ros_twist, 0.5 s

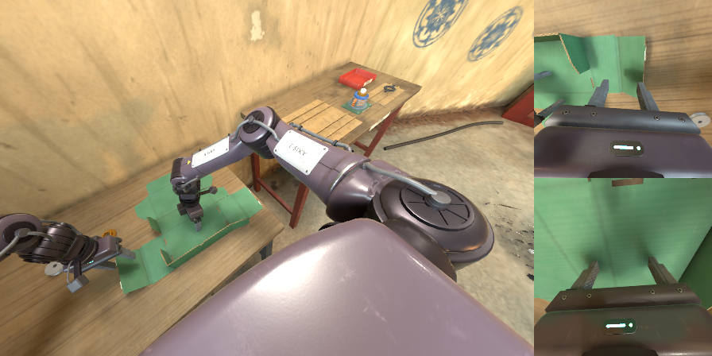R 541 10 19, -1 25 -97, -100 0 1, 90. L 495 239 102, -1 -10 -100, 16 98 -10, 51. Base. Head -38 53. Camera 115 -42 706, 48 -37 -80, -61 -79 0

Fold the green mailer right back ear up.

right_twist: {linear: {x: 0.033, y: -0.160, z: 0.081}, angular: {x: -0.45, y: 0.16, z: -1.03}}
right_gripper: {position: 0.050}
left_twist: {linear: {x: -0.007, y: -0.179, z: 0.028}, angular: {x: 0.15, y: -0.08, z: -1.37}}
left_gripper: {position: 0.079}
cmd_vel: {linear: {x: 0.000, y: 0.000}, angular: {z: -0.001}}
head: {pan: 0.00, tilt: 0.00}
